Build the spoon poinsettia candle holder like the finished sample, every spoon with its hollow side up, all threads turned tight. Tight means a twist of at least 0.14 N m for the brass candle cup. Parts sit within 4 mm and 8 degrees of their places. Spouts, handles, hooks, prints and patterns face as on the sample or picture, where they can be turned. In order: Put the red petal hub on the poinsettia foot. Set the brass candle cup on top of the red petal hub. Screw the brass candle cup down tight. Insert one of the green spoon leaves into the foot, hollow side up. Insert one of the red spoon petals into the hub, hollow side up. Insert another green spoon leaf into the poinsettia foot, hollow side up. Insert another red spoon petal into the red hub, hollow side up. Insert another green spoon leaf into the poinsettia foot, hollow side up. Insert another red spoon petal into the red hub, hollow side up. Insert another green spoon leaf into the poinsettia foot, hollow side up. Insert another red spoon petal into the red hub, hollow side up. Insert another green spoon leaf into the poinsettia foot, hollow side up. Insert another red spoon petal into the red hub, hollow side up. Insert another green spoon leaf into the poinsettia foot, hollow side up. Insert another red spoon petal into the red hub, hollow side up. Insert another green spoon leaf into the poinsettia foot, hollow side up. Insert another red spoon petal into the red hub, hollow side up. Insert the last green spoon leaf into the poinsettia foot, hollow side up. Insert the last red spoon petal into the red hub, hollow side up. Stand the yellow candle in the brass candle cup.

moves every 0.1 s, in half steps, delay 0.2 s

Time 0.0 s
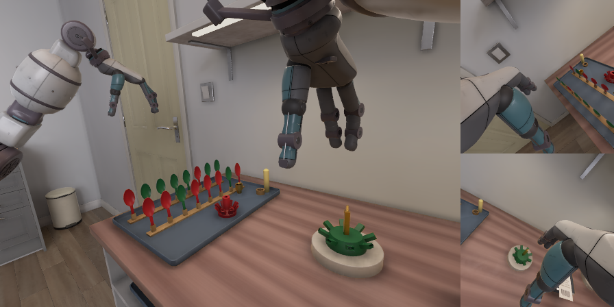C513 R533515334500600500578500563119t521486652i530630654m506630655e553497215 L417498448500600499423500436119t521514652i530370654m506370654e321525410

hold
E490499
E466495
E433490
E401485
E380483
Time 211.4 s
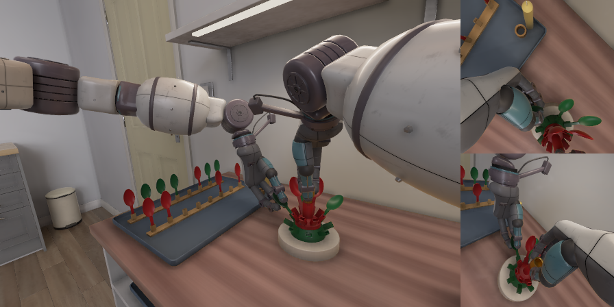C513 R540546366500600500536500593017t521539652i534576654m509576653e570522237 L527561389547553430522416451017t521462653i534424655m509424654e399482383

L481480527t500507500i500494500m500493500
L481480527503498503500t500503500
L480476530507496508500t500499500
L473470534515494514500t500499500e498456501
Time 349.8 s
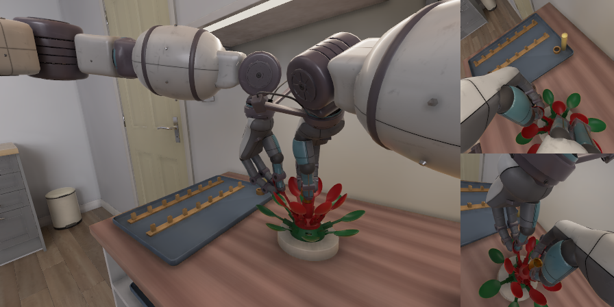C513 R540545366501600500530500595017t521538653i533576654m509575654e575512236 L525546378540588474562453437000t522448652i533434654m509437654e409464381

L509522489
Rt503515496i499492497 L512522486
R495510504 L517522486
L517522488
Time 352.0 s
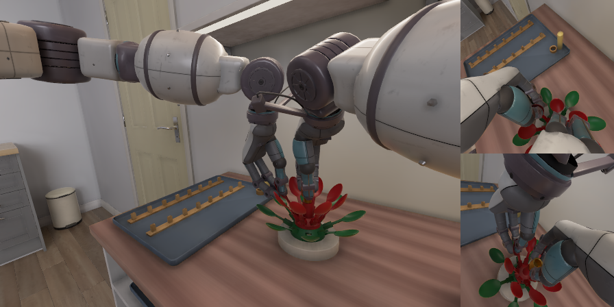C513 R540545366501600500530500595017t521538653i534576654m508575654e574512236 L526549377539588474559454434000t523446651i534432654m509437654e410466381

Rt504515496i499492497
L512522490
Rt504514497i499493498m501498500
L510520491
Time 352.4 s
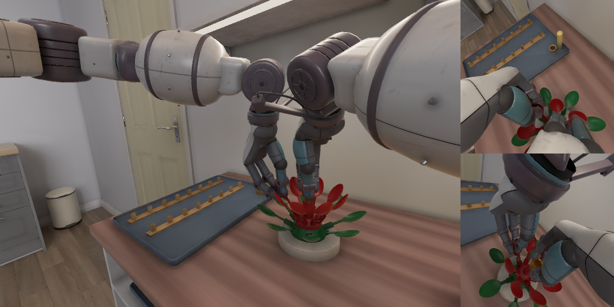C513 R540545366501600500530500595017t521537653i533576654m508575654e574511236 L527550377540588475559454434000t523445651i534431655m509436654e411465381

Rt504515496m501497499 L506514494499504498500
L501508497501506497500
Rt504513497m500498500 L498502501501506497500
Ri499493498m500499500 L497500503501506497500
L499502503
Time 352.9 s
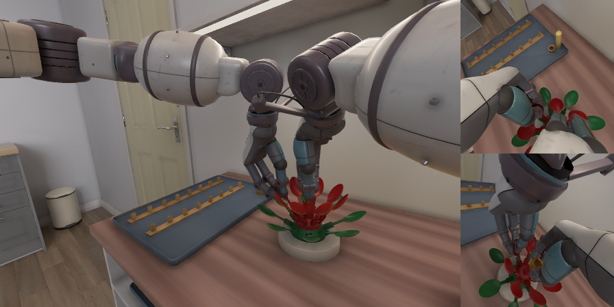C513 R541545366501600500530500595017t521537654i533576654m509575654e574511236 L526549377540588474557454432000t523446651i534431655m509436654e409465381

Rt503512497 L504506499t501484494i498512496m499510495
Ri499493498 L506510494t500488496i498509497m499507496
Ri499494498 L508514491t501486494i498511496m499509495
L510518491t501483493i497512495m499510495
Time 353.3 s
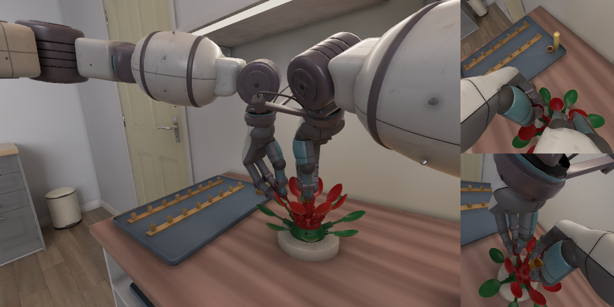C513 R540545366501600500530500595018t521537654i533576654m509575654e574511236 L526549377540588474555454431000t523446651i534431655m509436654e409466381

Rt503511497 L512522490t501481492i497513495m499511494
Lt501482492
Rt504512497 L510520491
Rt504514496i499493497m500498499
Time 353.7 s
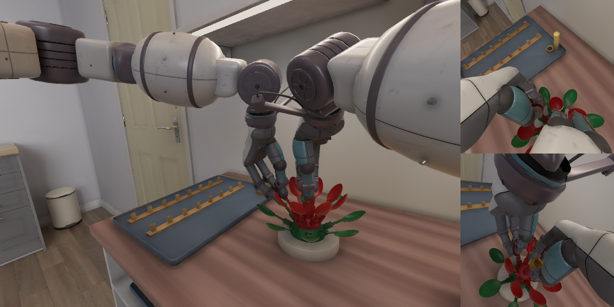C513 R540545366501600500530500595018t521537653i533576654m508575654e574511236 L526550377541588475556454431000t523445651i534431655m507436654e409466381

Rt504516496i499492498m500497499
Rt504517495i499492497m500496499 Lt501487495i497511496m500509496
Rt504519495i498490497m500495499 L504514492500500500500t500496499i499504499m500503499
L502510493502500499500t500501500i501500500m500500499
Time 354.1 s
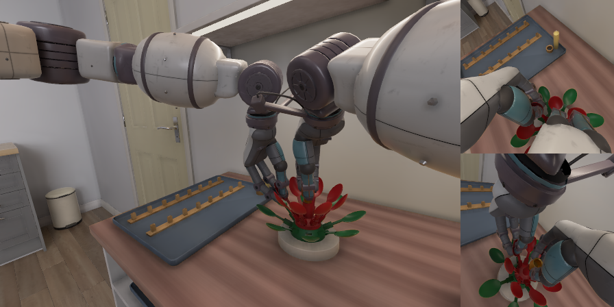C513 R540545366501600500530500595017t521538653i534576654m508575654e574511236 L527550377541588475556454431000t523444650i534430655m507436654e410466381

Rt504518495 L502508493i500500499m500500499
Ri499491497m500496499 Lt500501500i500500499m500500499
Lt499501500m500499500
Rt504516496m500497499 Lt499503500i499498500m500497500
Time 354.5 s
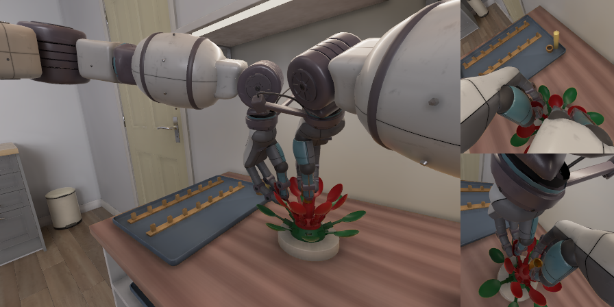C513 R540545366501600500530500595017t521538653i533576654m508574654e574511236 L527551376541588476555455430000t524445651i535428655m507434654e409466381

Lt498511501i499495500m500490500
Ri498492498 L499500503t498519502i499491499m501487500
Rt503515496 L494486506t498519502i499490499m501487500
L487472511t499515502i500490500m501489501e484484501
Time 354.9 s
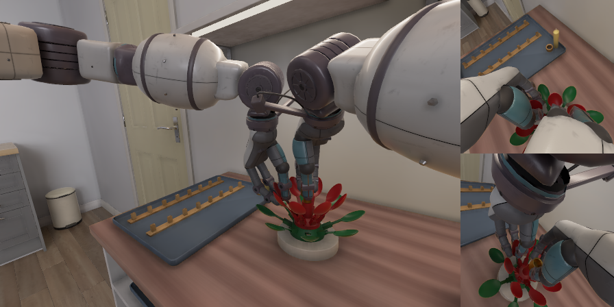C513 R540545366501600500530500595017t521537653i534576654m508574654e574511236 L527551376541588475555455430012t522456652i534422655m507425654e410466381

Rm501498499 L481462512t500508501e477480501
L480460511i500497500m501496500e473478502
Rt503514496i499492497 L483460512e477476499
L484472509500500500500
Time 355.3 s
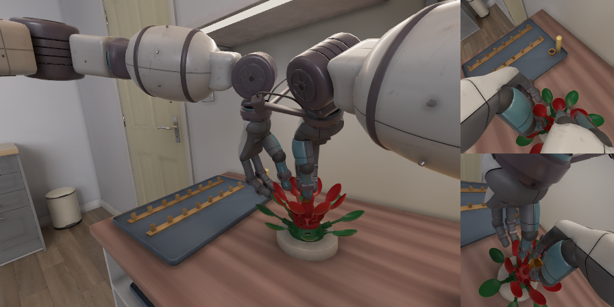C513 R540545366500600500530500595017t522538653i534576655m509575654e574512236 L523543378541588476555455430036t521470653i534413655m508414655e405462382

Rm500497499 L494484506
Rt503516496i498490497m500496499 L499496503
Rt503518495m499495499
Ri498489497
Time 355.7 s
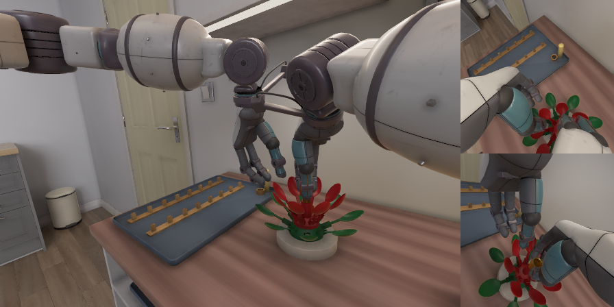C513 R540545366500600500530500595017t522538653i534576654m509575654e574512236 L521539379542588476555455430037t521471653i534413654m509413654e402460382

L499502504
L502500520503506503500
Rt503516495i498490496 L505496541508514506500
Rt502515496i498490497 L508492563511524507500
Ri498491497m501497499 L509492585516534510500
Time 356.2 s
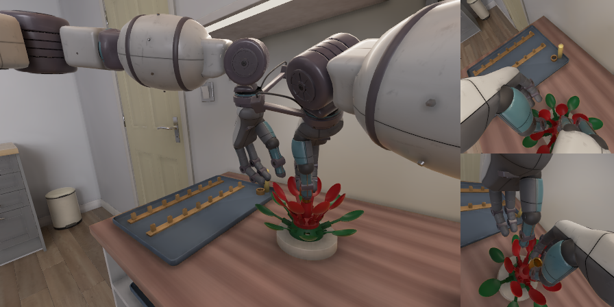C513 R540545366500600500530500595017t522538653i534576655m508575654e574512236 L521539382539589476554457428037t521471653i534413654m509413654e403460381

Rm501496499 L511492606521540512500e511488496
Ri498490497 L513494618523544514500e520488496
L513496624526546515500e518494496
L511502625526548515500e520500498
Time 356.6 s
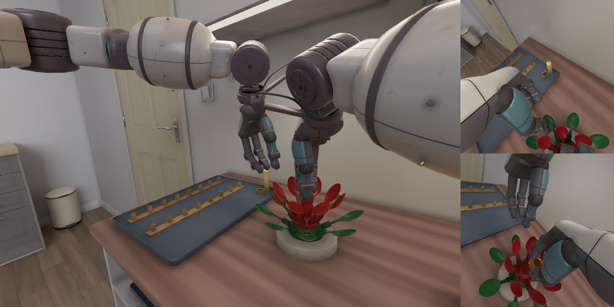C513 R540545366501600500530500595017t522538653i534576654m509575654e574512236 L523537401526594478535470411037t521471653i534413654m509413654e406458381

L510512623526548515500e518508498
L510520616525546513500e519516500
Rt502514496i498491497m500497499 L508538596523540512500e515522501
L508546571520534508500
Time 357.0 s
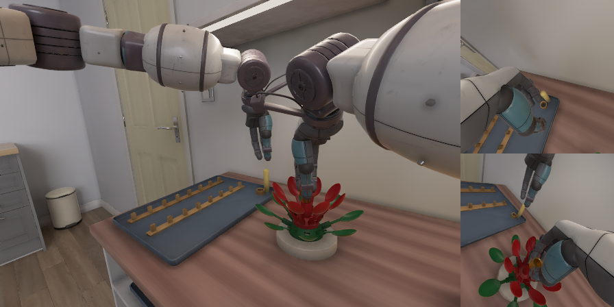C513 R540545366501600500530500595017t522538653i534576654m509575654e574512236 L524539428508599488504488401037t521471653i534413654m509413654e411460380

L506552538514524506500
Rm500496499 L503540516509514501500
Rt502516496 L501524504
Ri498490497
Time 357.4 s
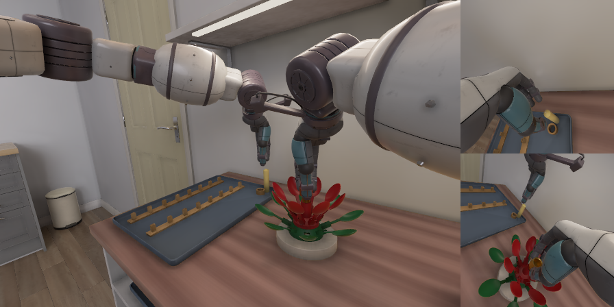C513 R540545366500600500530500595017t522538653i534576654m509575654e574512236 L525548441500600499482499402037t521471653i534413654m509413654e413465381

hold
hold
R500518500t502511497i499493498m500497499 L505514496t500497500i500501500m500501500
Rt501504499i499497499m500499499 L508526493t500493500i500504500m500505500
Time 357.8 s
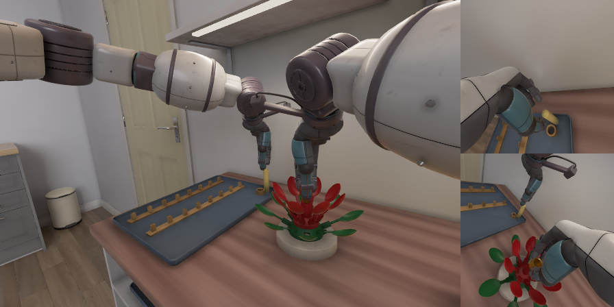C513 R540545366500600500530500595017t522538653i534576654m509575654e574512236 L525550441500600500481500402037t521471653i534413654m509413654e413466381

Rt500499500i500501500m500501500 L510536493
L509538495t500495500i500504500m500505500e512512498
Rt500499500i500501500m500501501 L505536496t500496500i500504500m500505500e512508498
Ri500501500m500501500 L504526499t500496500i500504500m500505500
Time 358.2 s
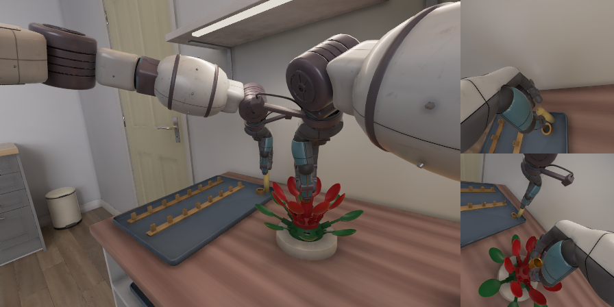C513 R540545366500600500530500595020t522536653i534578654m509576654e574512236 L526555440500600500481500402027t522465653i534416654m509418654e414468381

Rt500498500i500503500m500503500 L501524497t500495500i500504500m500505500
Rt500494500i500507500m500509500 L499520498t500495500i500504500m500505500
Rt500492500i499509500m500512500 L500514500t500495500i500504500m500505500
Rt500495500i500506500m500508500 Lt499500500i500504500m501500500
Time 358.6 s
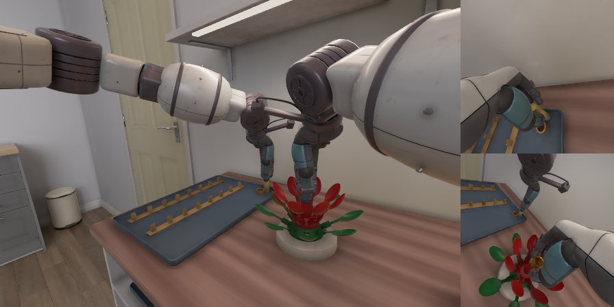C513 R540547366500600500530500595024t521535653i534580654m509579654e574513236 L527561439500600500481500402016t522459654i534421654m509424654e416470381

Rm500503500 Li500504500m500499500
Rm500499500 Li500504500
Lt500497499i500499500m499501500
Lt501491498i499501500m500504499
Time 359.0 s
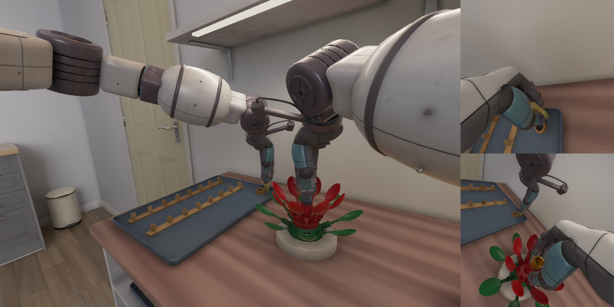C513 R540547366500600500530500595039t521528653i534587654m509588654e574513236 L527562439500600500481500402013t521459654i534426655m509425655e416471381

Lt501489497i499503499m500505498
Lt501489497i499505498m500505498
Lt501489497i499506498m499506498
hold
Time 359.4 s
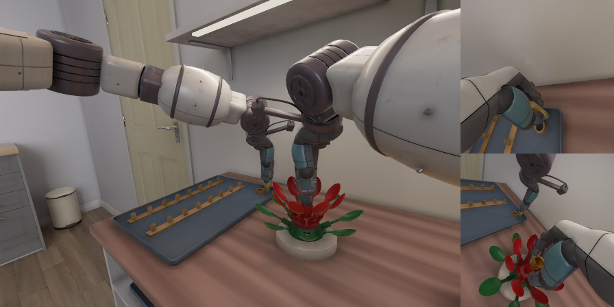C513 R540547366500600500530500595038t521528653i534587654m509587654e574513236 L527562439500600500481500402010t522456653i533426655m509426655e416471381

R500498500 L500498500
R500484500 L500486500
R500466500 L500470500
R503452501500494500500 L499458498500502500500
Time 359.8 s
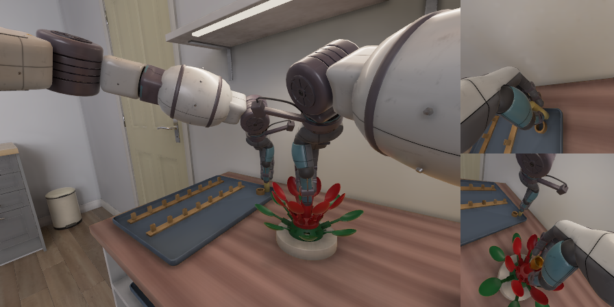C513 R540546366500600500530500595038t521528653i534587654m509587654e574512236 L527561439500600500481500402010t522456653i533426654m508426655e416471381

R509446508501488502500 L500456494500504500500e489474499
R531444524500478500500 L502448480500510500500e485468500
R551446542500468500500 L507436462500516500500t501488496m500506497e473462500
R566452556500460500500 L511430438500522500500e469462502
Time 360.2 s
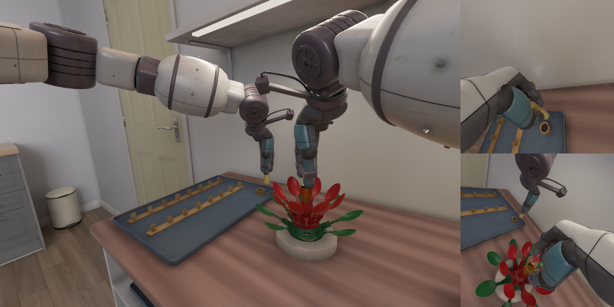C513 R541536368500600500524500597038t521528653i534587654m509587654e575508237 L527553438500600500479500402010t522456653i533426654m508426655e414468381

R573456563501458502500 L515426417500526500500t501487496i499506498e468456498
R569466558503464501500 L517428402498528501500t501486496i499507498m500507497e473454496
R560478548502470499500 L516434394498528501500t501485495i499508497
R545486536501478497500 L519438389498530501500
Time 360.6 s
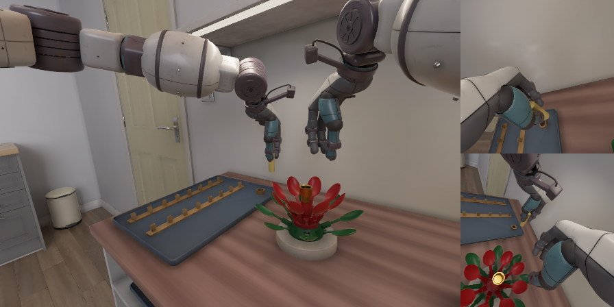C513 R557525381499600499492501600038t521528653i534587654m509587654e572499247 L530536421500600501460501408009t522456653i533426654m509426654e407457380

R529492524502484499500 L520446386498530501500e492470494
R514496512502492499500 L520452384498530501500e499466492
L520456380498528501500
L520466380498528501500
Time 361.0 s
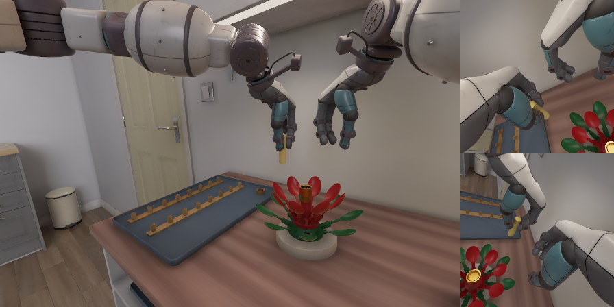C513 R564523387499600500480500598038t521528653i534587654m509587654e569497253 L534525400501600501443501418009t522456653i534426654m509426654e404451380

L520482384498528501500e515482493
L518504404498524501500
L513524429498520501500
L507538462496512501500
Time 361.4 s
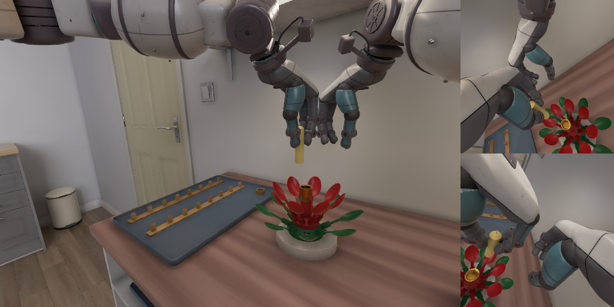C513 R564523387500600500480500598038t521528653i534587654m509587654e569497253 L538519375500600501428501431009t522456653i534426654m509426654e405446378

L503536489498506501500
L502522499
L500508500
hold
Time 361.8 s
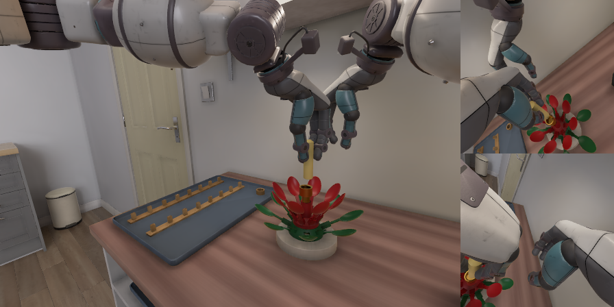C513 R564523387500600500480500598038t521528653i534587654m509587654e569497253 L539526368500600500422500437009t522456653i534426654m509426654e408449378

hold
hold
hold
L495506497502500499500t502479493i498510497m499511495
L492512494504500499500t502477491i498511496m499512494
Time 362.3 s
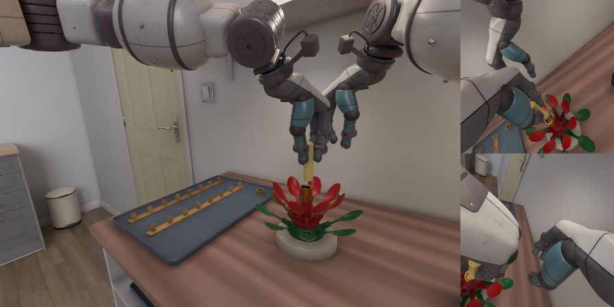C513 R564523387500600500480500598038t521528653i534587654m509587654e569497253 L539526368500600500422500437009t522456653i534426654m509426654e408449379

R500500500 L492518496t502476491i498512496m499513494e500502500
L496520499502500499500
L500520500
L500520500
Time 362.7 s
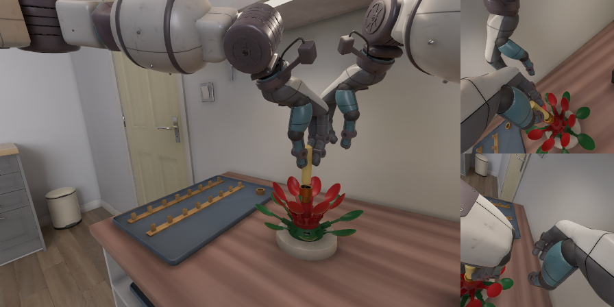C513 R564523387500600500480500598038t521528653i534587654m509587654e569497253 L538529367500600502422502437008t522455653i534427654m509426654e408450379

L500522500
L497528499
L500536500
L501540502
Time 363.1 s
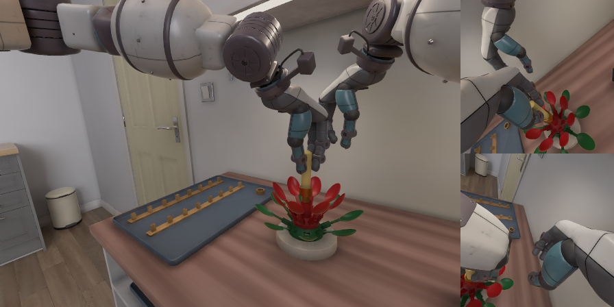C513 R564523386500600500480500598038t521528653i534587654m509587654e569497253 L538531367501600503422503437008t521455653i534427654m509426654e408452379

hold
L498534501
hold
hold
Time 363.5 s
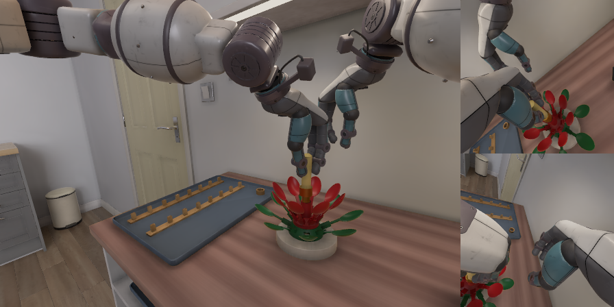C513 R564523386500600500480500598038t521528653i534587654m509587654e569497253 L538533367502600503422503437008t521455653i534427654m509426654e408453379

L499534503t504472488i498513495m499514494
L499538503t504467485i497515494m499516493e501508502
L497542503496500501500t505466485i497516494m499517493
L497540503
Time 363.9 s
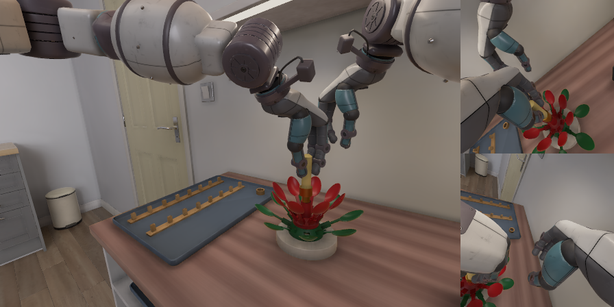C513 R564523386500600500480500598038t521528653i534587654m509587654e569497253 L538533367502600503422503437007t521454652i534427654m508426654e408453379

L499536503498500501500m500517492
hold
hold
hold
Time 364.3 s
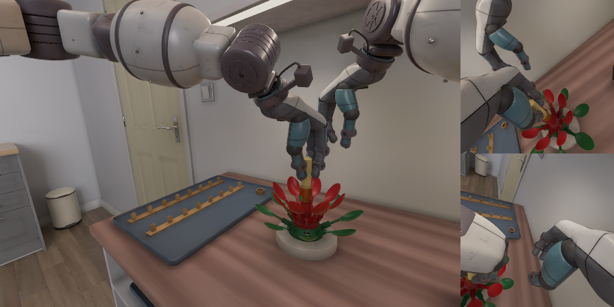C513 R564523386500600500480500598038t521528653i534587654m509587654e569498253 L538535367503600503423504437006t521453652i534427654m508426654e408454380

L500518500t503475490i497512495m499513494
L498506501t501491497i499504498m500505498
L500504500t500501500i500501500m500501500
Li500500501m500499500
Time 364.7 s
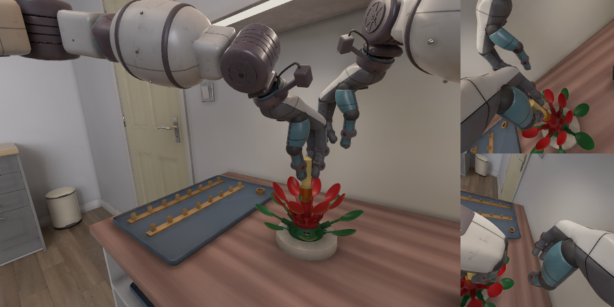C513 R564523386500600500480500598038t521528653i534587654m509587654e569498253 L538535367503600503423504437007t521453652i535426654m508426654e407454380

Lt500501500i500499500
Lm500499500
Lt500502500i500497500m500497500
L500502500t500509500i499493500m500493500
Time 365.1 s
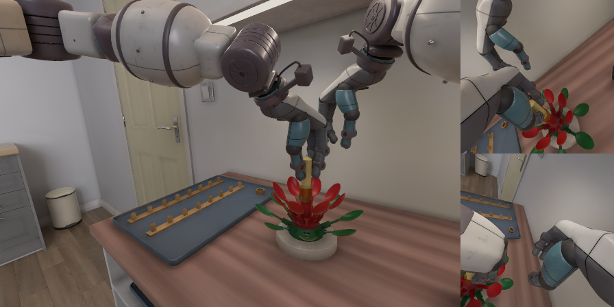C513 R564523387500600500480500598038t521528653i534587654m509587654e569498253 L538535367502600502423503437011t522456652i535425655m508424654e407454380

L500486500t500514501i500488500m501488500
L500466500t500514501i499488500m501488500e494476496
L500454500i499493500m500494500
L497450499i499498500m500499500
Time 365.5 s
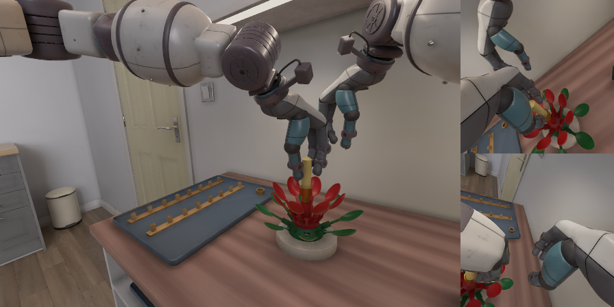C513 R565523387500600500480500598038t521528653i534587654m509587654e569497253 L538532367502600502422503437035t521468653i535413654m509412654e407452379

L491450499
L479452500t500501500
L448464502e446480501
L415476504e413486503
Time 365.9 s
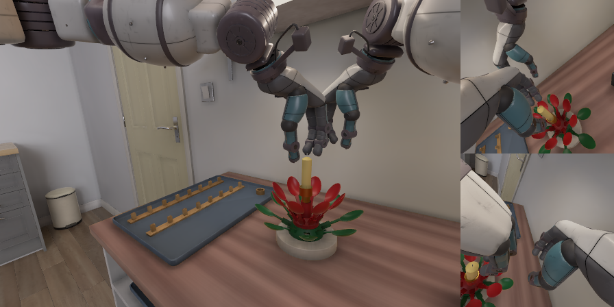C513 R565523387500600500480500598038t521528653i534587654m509587654e569497253 L537522367502600502422503437041t521472653i534411654m509411654e405448379

L392494503e396506504
L387508501e389516502
L400514503
L419516503
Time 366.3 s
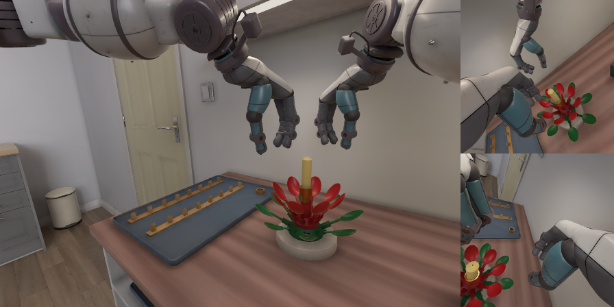C513 R564523387500600500480500598038t521528653i534587654m509587654e569497253 L518518368502600503422503437041t521473653i534411654m509411654e388446379

L441514500
L462510500
L481506500
hold
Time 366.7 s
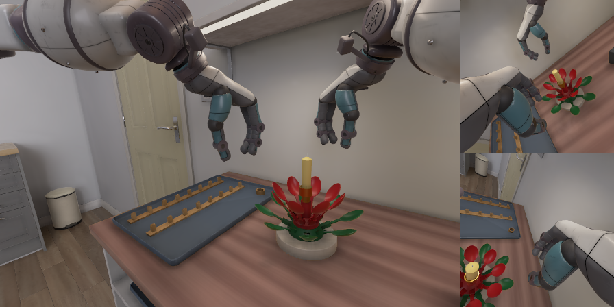C513 R564523387500600500480500598038t521528653i534587654m509587654e569497253 L501521368502600502422503437041t521473653i534411654m509411654e368452378

hold
hold
hold
hold
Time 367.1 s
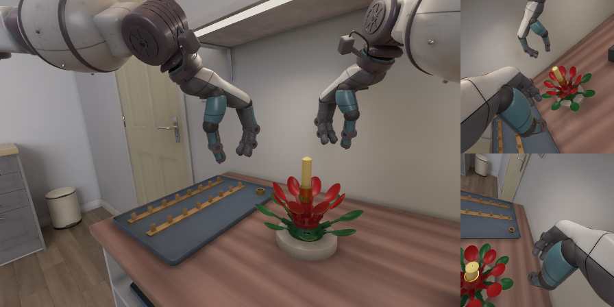C513 R565523387500600500480500598038t521528653i534587654m509587654e569497253 L500521368502600502422503437041t521473653i534411654m509411654e367452378

L498498501
hold
hold
hold
hold
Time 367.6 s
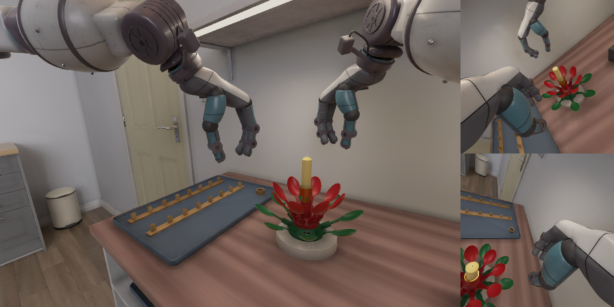C513 R564523387500600500480500598038t521528653i534587654m509587654e569497253 L500521368502600502422503437041t521473653i534411654m509411654e367452378

hold
hold
hold
hold
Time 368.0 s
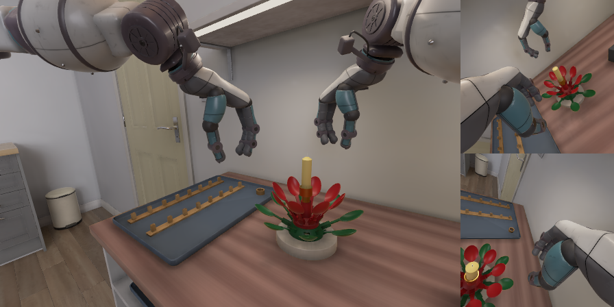C513 R564523387500600500480500598038t521528653i534587654m509587654e569497253 L500521368502600502422503437041t521473653i534411654m509411654e367452378

hold
hold
hold
hold
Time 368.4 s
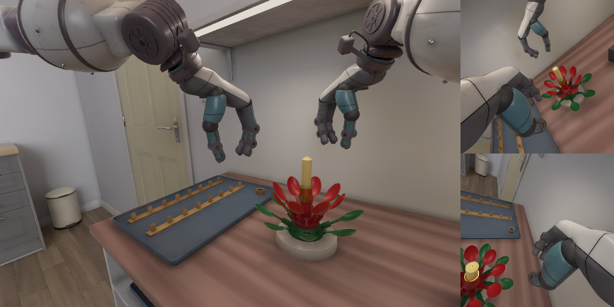C513 R564523387500600500480500598038t521528653i534587654m509587654e569497253 L500521368502600502422503437041t521473653i534411654m509411654e367452378

done
